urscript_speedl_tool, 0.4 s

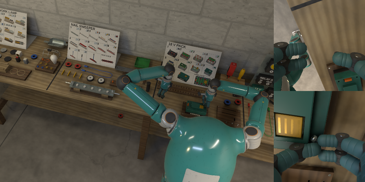R 578 1419 1108, 0 100 5, 0 -5 100, 0, tips 0 -7 129, 12 6 130, -12 6 129. L 263 1313 1098, 0 100 0, 56 0 83, 33, tips 0 26 129, 12 -24 131, -12 -24 131. Base. Camera 1485, 5 76 65, 100 -6 0

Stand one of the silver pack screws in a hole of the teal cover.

speedl(in_tool([-0.003, 0.001, 0.000, 0.00, 0.00, 0.00]), a=5) # right
rq_move(233) # right
set_thumb([0.000, -0.023, 0.005]) # right
set_index([0.000, 0.023, 0.004]) # right
set_middle([0.000, 0.021, 0.003]) # right
speedl(in_tool([0.000, 0.000, 0.000, 0.00, 0.00, 0.00]), a=5) # left
rq_move(187) # left
set_thumb([0.000, 0.000, 0.000]) # left
set_index([0.000, 0.000, 0.000]) # left
set_middle([0.000, 0.000, 0.000]) # left
set_base([0.000, 0.000, 0.000])
